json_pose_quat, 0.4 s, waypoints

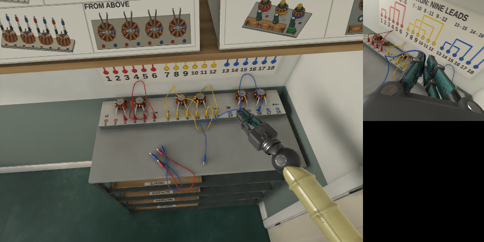R 814 -352 255, 77 61 -16, 63 -77 10, 11. Base. Camera 302 -233 965, 53 13 -84, 20 -98 -3
{"arm": {"position": [0.814, -0.352, 0.255], "rotation": [0.181, -0.708, -0.285, -0.620], "gripper": 0.011}, "base": [0.000, 0.000, 0.000]}

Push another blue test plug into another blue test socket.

{"arm": {"position": [0.893, -0.429, 0.227], "rotation": [0.128, -0.734, -0.143, -0.651], "gripper": 0.007}, "base": [0.000, 0.000, 0.001]}
